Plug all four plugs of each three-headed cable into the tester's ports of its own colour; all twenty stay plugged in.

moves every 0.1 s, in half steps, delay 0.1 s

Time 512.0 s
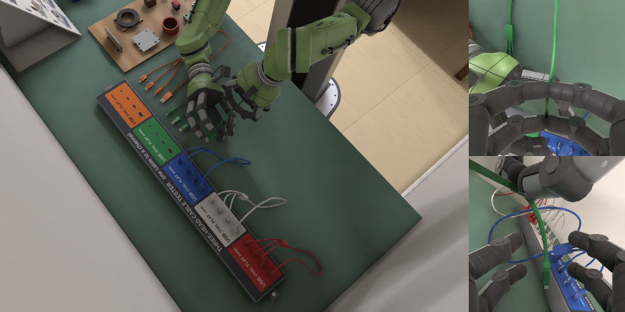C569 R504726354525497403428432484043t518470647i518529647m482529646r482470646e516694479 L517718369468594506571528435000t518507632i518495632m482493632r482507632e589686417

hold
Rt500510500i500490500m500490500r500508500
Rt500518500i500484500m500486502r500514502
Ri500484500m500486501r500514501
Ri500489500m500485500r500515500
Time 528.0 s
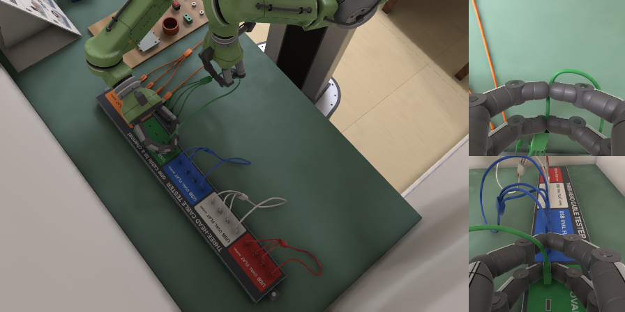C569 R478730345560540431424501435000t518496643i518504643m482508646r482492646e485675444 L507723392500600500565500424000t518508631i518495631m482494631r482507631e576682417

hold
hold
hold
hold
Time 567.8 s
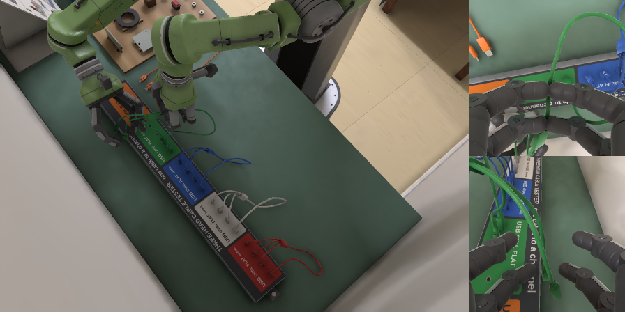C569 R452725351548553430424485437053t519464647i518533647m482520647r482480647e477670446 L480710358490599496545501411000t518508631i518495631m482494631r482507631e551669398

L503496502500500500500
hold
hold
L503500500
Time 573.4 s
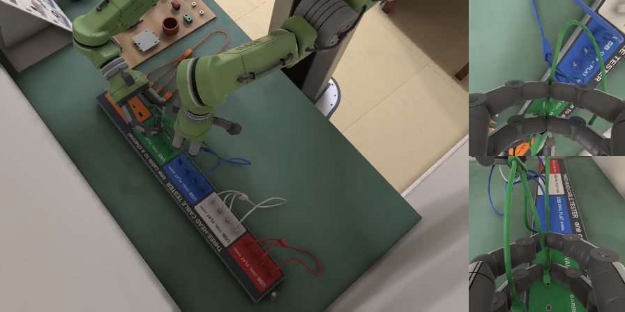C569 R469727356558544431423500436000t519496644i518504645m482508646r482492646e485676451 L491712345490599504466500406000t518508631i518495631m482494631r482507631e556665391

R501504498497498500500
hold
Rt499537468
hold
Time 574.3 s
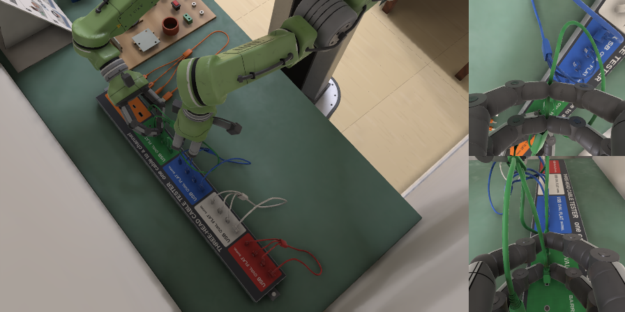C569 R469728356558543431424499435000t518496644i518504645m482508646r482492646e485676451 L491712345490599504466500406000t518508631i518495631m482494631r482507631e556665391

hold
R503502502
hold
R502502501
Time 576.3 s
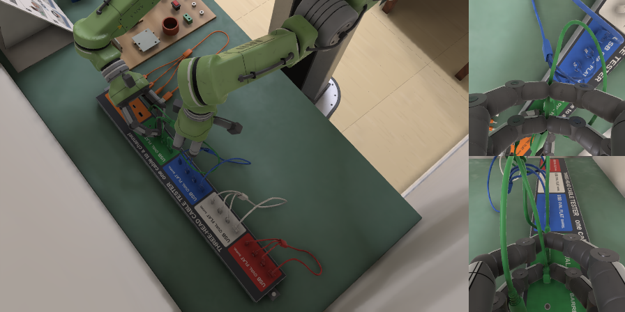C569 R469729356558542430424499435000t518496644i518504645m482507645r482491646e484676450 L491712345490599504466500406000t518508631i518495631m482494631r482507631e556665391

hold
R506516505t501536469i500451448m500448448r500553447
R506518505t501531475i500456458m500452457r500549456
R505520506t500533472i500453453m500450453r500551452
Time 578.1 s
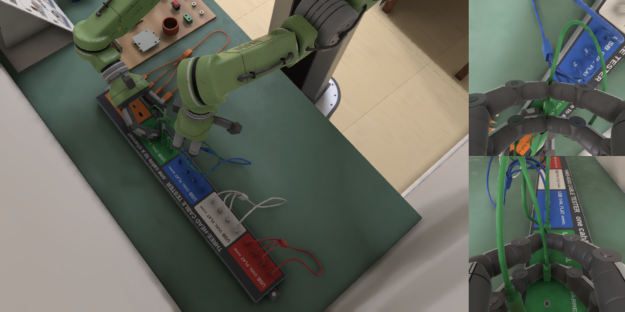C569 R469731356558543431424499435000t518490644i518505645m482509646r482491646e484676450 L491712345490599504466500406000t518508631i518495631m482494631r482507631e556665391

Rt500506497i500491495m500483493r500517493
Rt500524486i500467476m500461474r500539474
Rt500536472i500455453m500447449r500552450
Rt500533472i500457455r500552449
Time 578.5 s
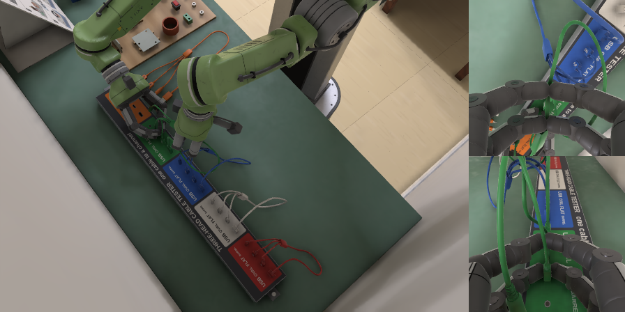C569 R469731356558543431424499435000t518494642i518503643m482508646r482492646e484676450 L491712345490599503466500406000t518508631i518495631m482494631r482507631e556665391

Rt500527478i500463465m500452459r500548459
R506514505t500521484i500469474m500458468r500542468
Rt500515490i500475482m500464477r500536477
Rt500508494i500483489m500472484r500528484
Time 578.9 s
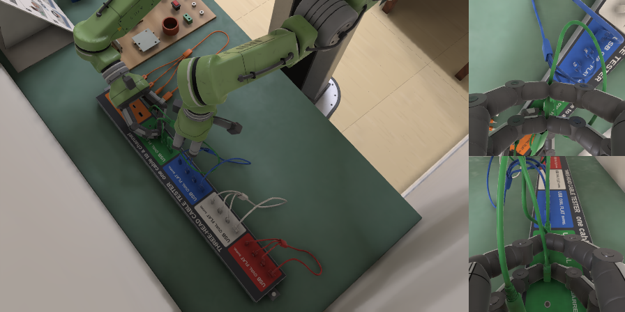C569 R469731356558543431424499435000t518494641i518503642m482508646r482492646e484676450 L491712345490599503466500406000t518508631i518495631m482494631r482507631e556665391

Rt501503498i500492496m500480491r500520491
Rt501497501i500501501m500490496r500510496
Rt500495503i500507504m500494499r500505499
Rm500494498
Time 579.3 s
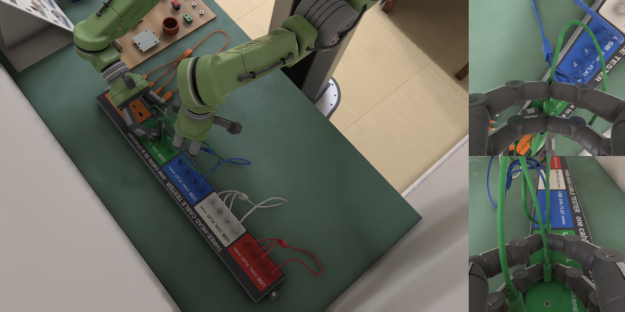C569 R469731356558543431424498435000t519490642i518505643m482509646r482491646e484676450 L491712345490599503466500406000t518508631i518495631m482494631r482507631e556665391

R506508502t500504499i500495498m500486494r500514494
R504500501t500524487i500468478m500463475r500537476
R503498500t500537473i500453454m500448451r500551452
Rt500534472i500456453m500447446r500552447
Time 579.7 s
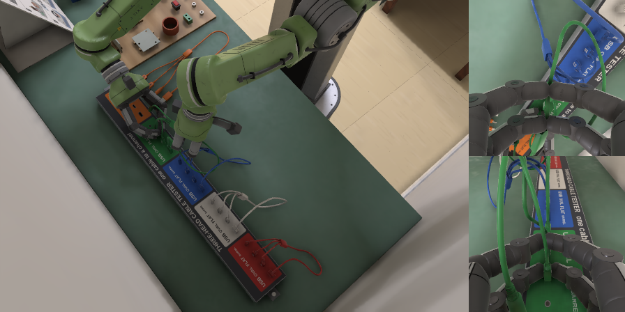C569 R469731356559543431424499435000t518494642i518503642m482508646r482492646e484676450 L491712345490599504466500406000t518508631i518495631m482494631r482507631e556665391

Rt500528478i500461464m500451457r500549457
Rt500522484i500467472m500457466r500544466
Rt500515492i500474483m500466478r500535478
Rt500482504i500512503m500503498r500497498
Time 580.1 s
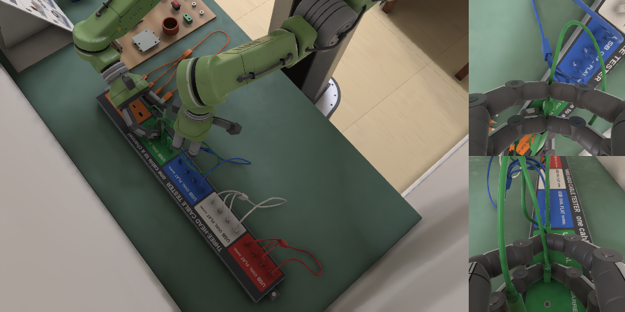C569 R469731356559543431424499435000t518495641i518504643m482508646r482492646e484676450 L491712345490599504466500406000t518508631i518495631m482494631r482507631e556665391

Rt500458506i500524506m500511498r500489498
Rt500459504i500529508m500511498r500489498
Ri500529506m500511497r500488497
Rt500491499i500526501m500516501r500484501
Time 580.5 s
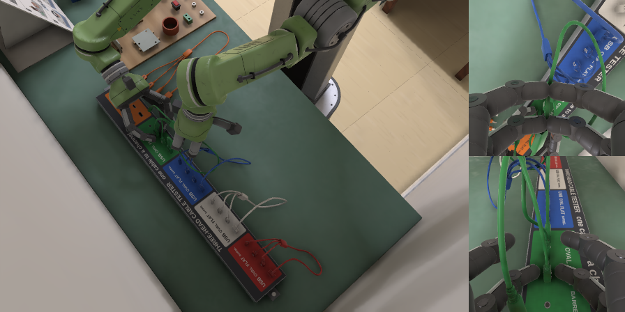C569 R469731356559543431424499435060t518454646i518530650m482518644r482482644e484676450 L491712345490599504466500406000t518508631i518495631m482494631r482507631e556665391

Rt500499500i500522498m500511502r500490502
Ri500520497m500506503r500494503
Ri500515497m500501502r500499502
Ri500509498
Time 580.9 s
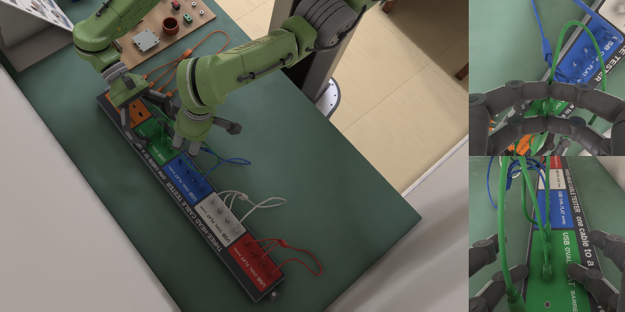C569 R469731356559543431424499435085t518453646i518554648m482528646r482471646e484676450 L491712345490599504466500406000t518508631i518495631m482494631r482507631e556665391

Ri500504499r500501501
Rt500501500
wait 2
R499492512504502508500
R491482526513502519500
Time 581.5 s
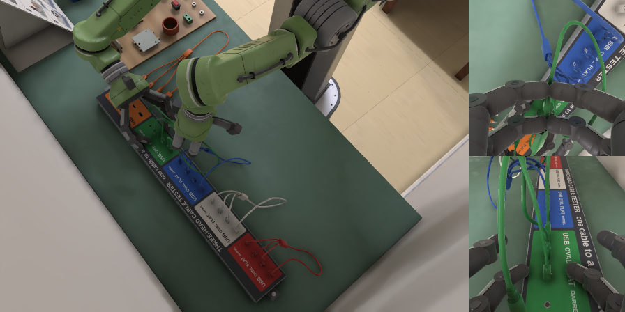C569 R469731356558543431424499435088t518454646i518558647m482528646r482472647e485676451 L491712345490599504466500406000t518508631i518495631m482494631r482507631e556665391

R491472536520502527500
R497466535522502528500
R504466532520504530500
R506466529520504530500
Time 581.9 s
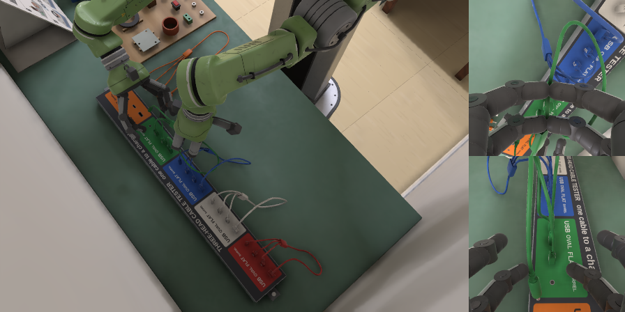C569 R467726363547562437423493436088t518454646i518558647m482528646r482472647e493676458 L491712345490599504466500406000t518508631i518495631m482494631r482507631e556665391

R505476521516502522500
R502488511
hold
hold
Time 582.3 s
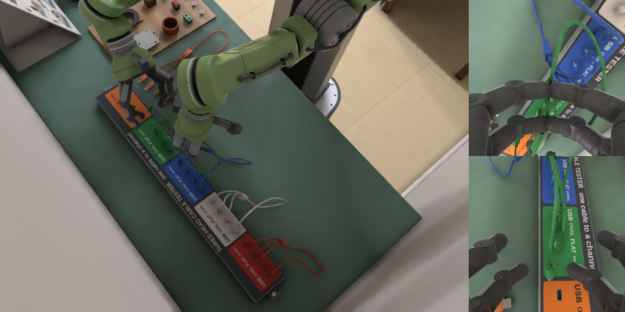C569 R467722366537573442423489437088t518454646i518558647m482528646r482472647e496675460 L491712345490599504466500406000t518508631i518495631m482494631r482507631e556665391

R502498501
hold
hold
R503494500
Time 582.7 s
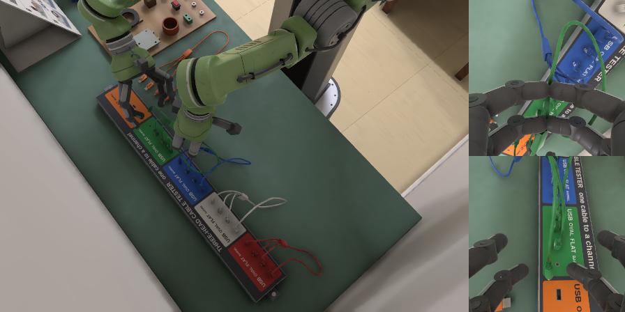C569 R467722366538573442424489436088t518454646i518558647m482528646r482472647e496675460 L491712345490599504466500406000t518508631i518495631m482494631r482507631e556665391

R501488498
R500488500
hold
R502496501
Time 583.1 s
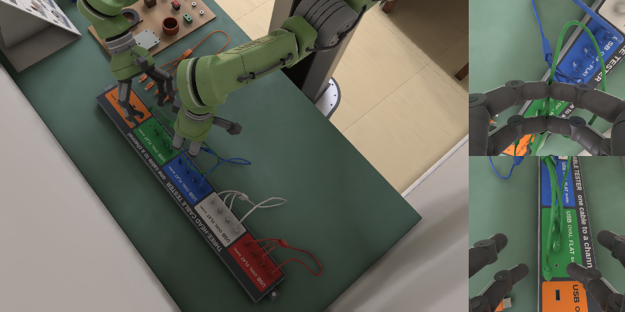C569 R467721366538573443424490436088t518454646i518558647m482528646r482472647e496674459 L491712345490599504466500406000t518508631i518495631m482494631r482507631e556665391

hold
Rm500498500r500502500
Rm500486502r500515501
hold
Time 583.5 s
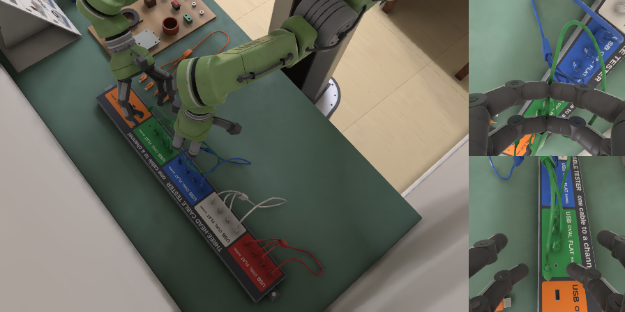C569 R467720366538572442424490436088t518454646i518558647m482527647r482473647e496674459 L491712345490599504466500406000t518508631i518495631m482494631r482507631e556665391

Rm500485500r500516500
Rm500488498r500510498
hold
Rm500495499r500504499
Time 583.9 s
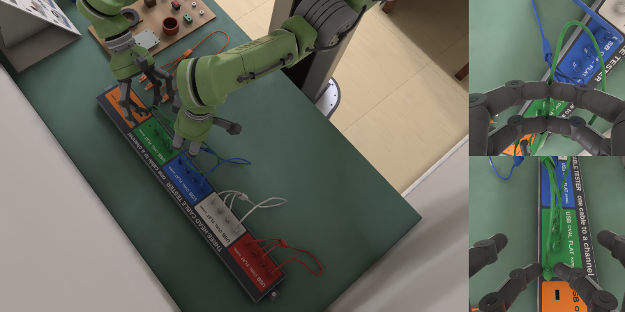C569 R467720366538572442424490436088t518454646i518558647m482512647r482489647e496674459 L491712345490599504466500406000t518508631i518495631m482494631r482507631e556665391

Rm500493498r500506499
Rm500490497r500509498
Rm500488496r500511497
Rm500486495r500513495
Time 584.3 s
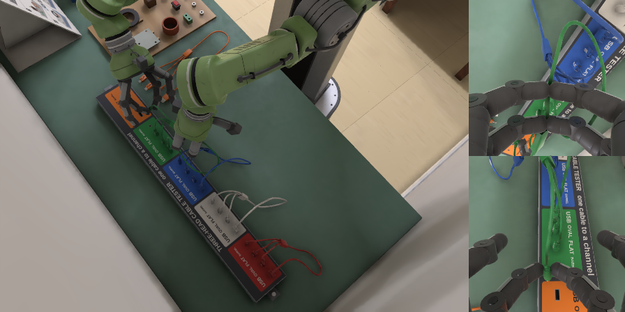C569 R467720366538572442424490436088t518454646i518558647m482510648r482489648e496674459 L491712345490599504466500406000t518508631i518495631m482494631r482507631e556665391

Rm500485494r500515494
Rm500484492r500517492
hold
R500500497495500494500 L501498506500496500500
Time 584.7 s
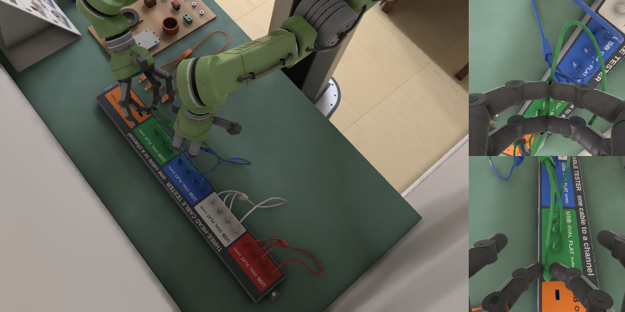C569 R467720366538572442424490436088t518454646i518558647m482509647r482490648e496674459 L491712345490599504466500406000t518508631i518495631m482494631r482507631e556665391

R496500492487500483500 L498498513500488500500
R492506487483500475500 L494500518500482500500
R491514486481500471500 L491500519500480500500
R491522489481500471500 L491500519500480500500
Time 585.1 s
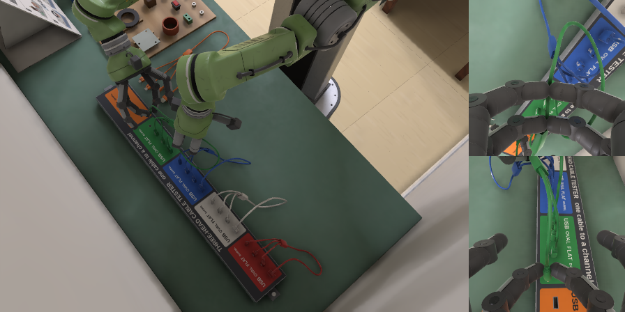C569 R466721364547562437423494437088t518454646i518558647m482510647r482490648e491675457 L490712347490599503475500403000t518508631i518495631m482494631r482507631e556667392

R490528490483502473500 L491500519502482501500e497498510
R493522492487502481500 L495500516502486501500e500494507
R497510498
hold
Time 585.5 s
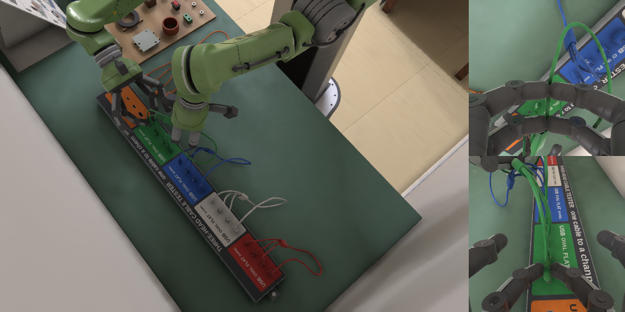C569 R464726361556546431422501438088t518454646i518558647m482510647r482490648e485675454 L488713350489599502486501401000t518508631i518495631m482494631r482507631e556666394

hold
R504498501500500500500
hold
hold
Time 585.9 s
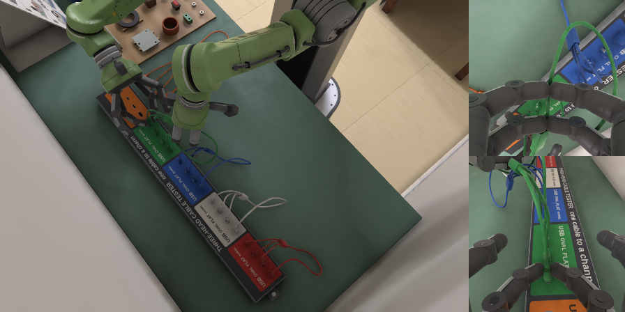C569 R465726361555546431422501438088t518454646i518558647m482510647r482490648e485675454 L489713350489599502486501401000t518508631i518495631m482494631r482507631e556666394

L501498498
hold
hold
hold
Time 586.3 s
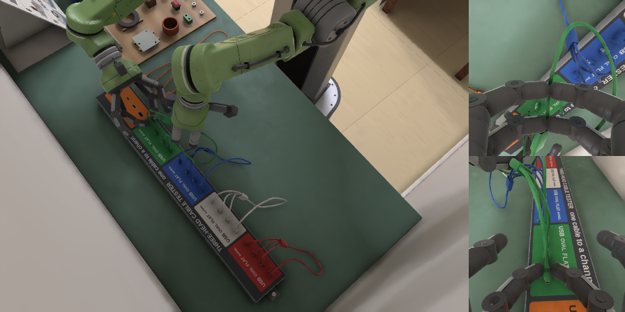C569 R464726361555546431422501438088t518454646i518558647m482510647r482490648e485675455 L488713350489599502486501401000t518508631i518495631m482494631r482507631e556666394

R502500501
R503500500
R504500501
R504500501
R502502501
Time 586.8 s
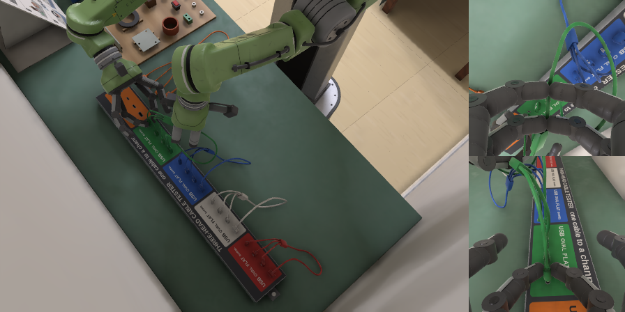C569 R465726361555546431422501438088t518454646i518558647m482510647r482490648e485675455 L488713350489599502486501401000t518508631i518495631m482494631r482507631e556666394

R502502501
R502502501 L502500501
R502502501m500498499r500502498
R502504501m500497499r500504498
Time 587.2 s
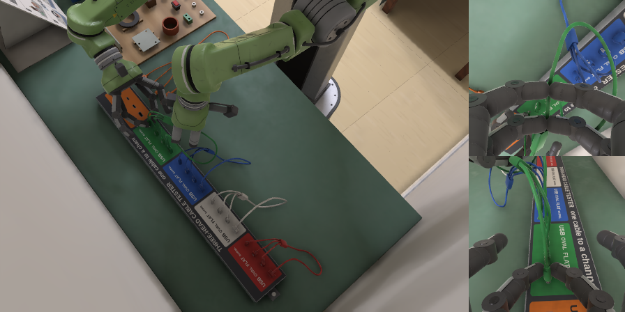C569 R465727361555546431422501438088t518454646i518558647m482510647r482490648e485675454 L488713350489599502486501401000t518508631i518495631m482494631r482507631e556666394

R502504501m500495498r500505497 L502498501
Rm500492497r500508496
Rm500490496r500510496
Rm500488495r500511496
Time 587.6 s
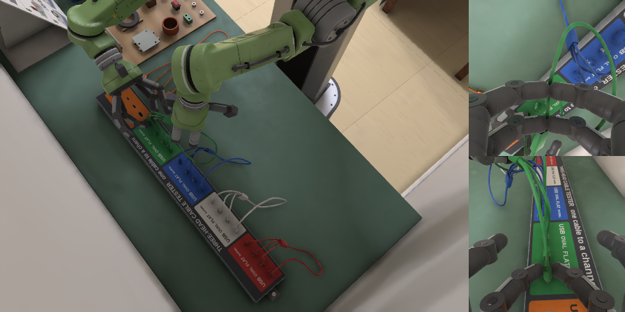C569 R465727361555546431422501438088t518454646i518558647m482510647r482490646e485675454 L488713350489599502486500401000t518508631i518495631m482494631r482507631e556666394

hold
Rt500512500i500492500m500497499r500502500
Rt500531500i500473500m500496499r500504500
Rt500530500i500475501m500494498r500506499
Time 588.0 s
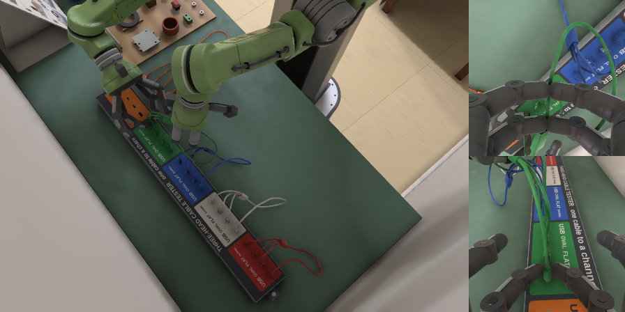C569 R465727361555546431422501438078t518460647i518554647m482510647r482490647e485676454 L488713350489599502486501401000t518508631i518495631m482494631r482507631e556666394

Rt500523500i500479501m500492497r500509498
Ri500482500m500490496r500511496
Ri500482499m500488495r500512495
Ri500482499m500487495r500513494
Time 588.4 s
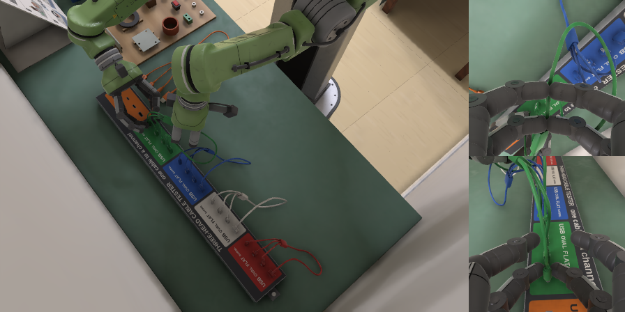C569 R465727361555546431422501438023t518488647i518527648m482510647r482490648e485676454 L488713350489599502486501401000t518508631i518495631m482494631r482507631e556666394

Rm500485494r500514492
hold
hold
Rt501503500i500496500m500498500r500501500
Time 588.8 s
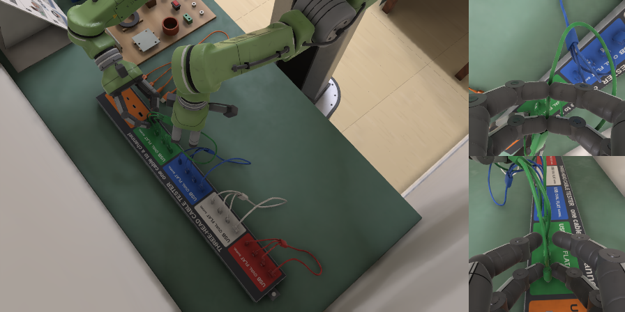C569 R465727361555546431422501438008t518489647i518512647m482509647r482491647e485676454 L488713350489599502486501401000t518508631i518495631m482494631r482507631e556666394

Rt501506500i500494500
Rt500506500i500494500r500501500
Rt500501499i500498499m500495498r500504499
Rt500510493i500483490m500479489r500520490
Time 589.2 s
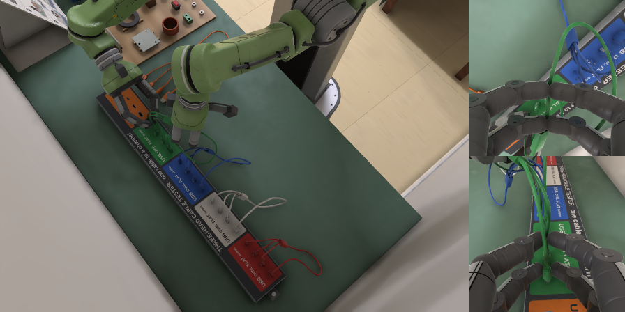C569 R465727361555546431422501438000t519494647i518508647m482510648r482489648e485676454 L488713350489599502486501401000t518508631i518495631m482494631r482507631e556666394

Rt500527482i500461472m500457470r500542471
Rt500539469i500450451m500445447r500554448
Rt500540466i500449445m500445441r500555442
Rm500450446r500551446
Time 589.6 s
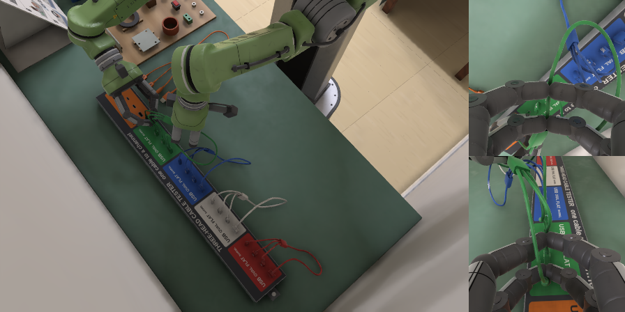C569 R465727361556546431422501438000t519496645i518505645m482502644r482495645e485676454 L488713350489599502486501401000t518508631i518495631m482494631r482507631e556666394

Ri500449446
hold
hold
hold
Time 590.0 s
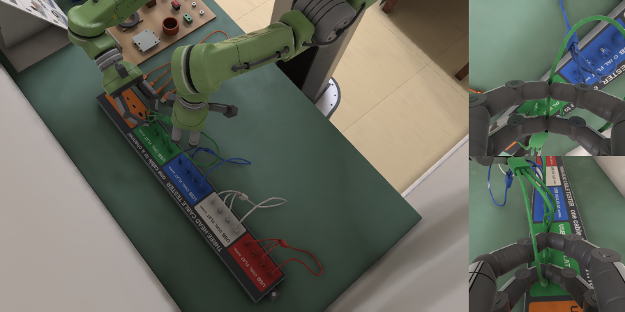C569 R465727361556546431422501438000t519497644i518505645m482503644r482494645e485676454 L488713350489599502486500401000t518508631i518495631m482494631r482507631e556666394

Rt500524484i500459467m500460467r500542467
Rt500491500i500493495m500494495r500507494
Rt500468504i500522505m500514501r500485501
Rt500467503i500524506m500515501
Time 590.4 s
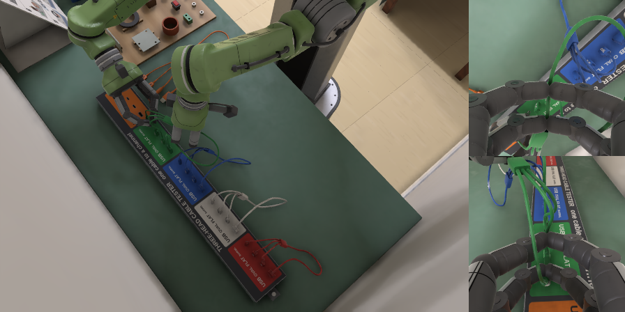C569 R465727361556546431422501438000t519491645i518503644m482503644r482494645e485676454 L488713350489599502486500401000t518508631i518495631m482494631r482507631e556666394

Rt500467501i500526506m500517502r500482502
Ri500523502m500519502r500481501
Ri500521499m500513501r500489500
Ri500520498m500508501r500495500
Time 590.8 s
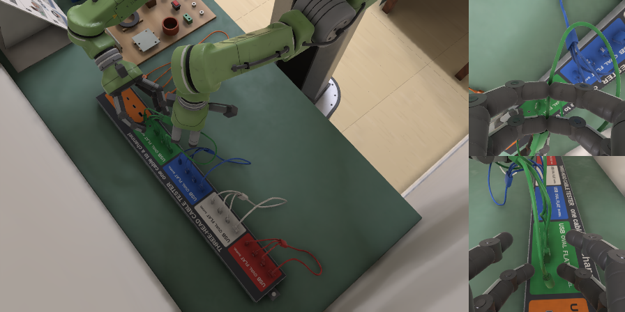C569 R465728361555546431422501438062t519455647i518533650m482523646r482473647e485676454 L488713350489599502486500401000t518508631i518495631m482494631r482507631e556666394

Ri500520497r500501500
Ri500515497
hold
hold
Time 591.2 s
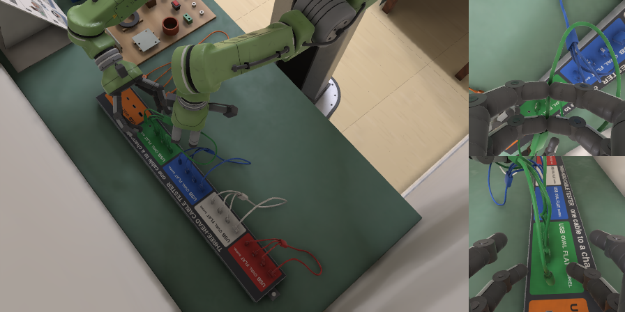C569 R465727361555546431422501438085t519454646i518555647m482528647r482472646e485676454 L488713350489599502486501401000t518508631i518495631m482494631r482507631e556666394

hold
hold
hold
R500496507490498503500
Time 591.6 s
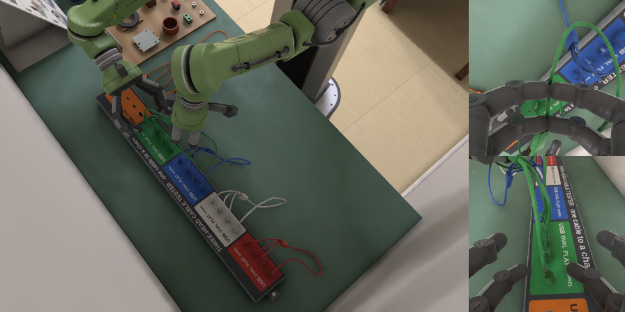C569 R465727361555546431422501438088t519454646i518557647m482528647r482472646e485676454 L488713350489599502486501401000t518508631i518495631m482494631r482507631e556666394

R493492512482498504500
R491490516478496503500
R492490514479496502500
R497494510486498502500
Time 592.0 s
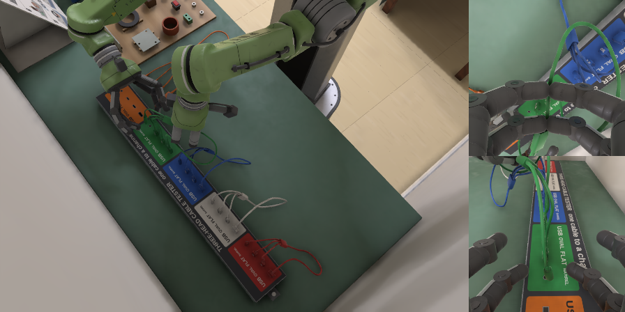C569 R463726363556539427423491437088t519454646i518557647m482528647r482472646e484677456 L488713350489599502486501401000t518508631i518495631m482494631r482507631e556666394

hold
hold
R503498500
hold
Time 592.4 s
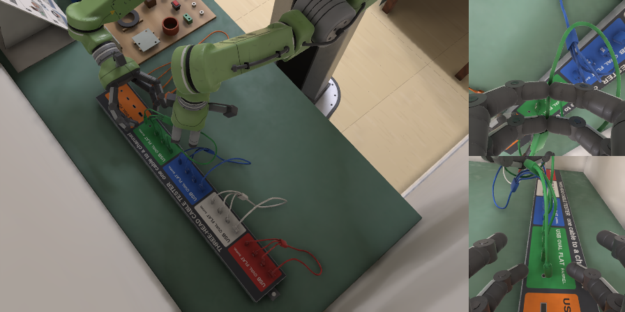C569 R463725364556536425423488437088t519454646i518557647m482528647r482472646e484678457 L488713350489599502486501401000t518508631i518495631m482494631r482507631e556666394

R503496500
R503494500
hold
hold
hold
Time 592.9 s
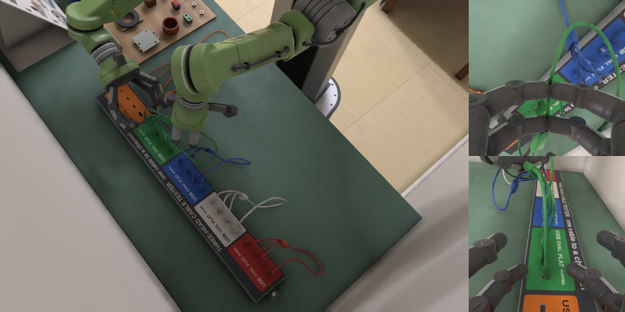C569 R463725364556536425423488437088t519454646i518557647m482528647r482472646e485677457 L488713350489599502486501401000t518508631i518495631m482494631r482507631e556666394

Rm500484500r500515501
Rm500485501r500514501
Rm500484500r500515500
R502498501m500489499r500511499
hold
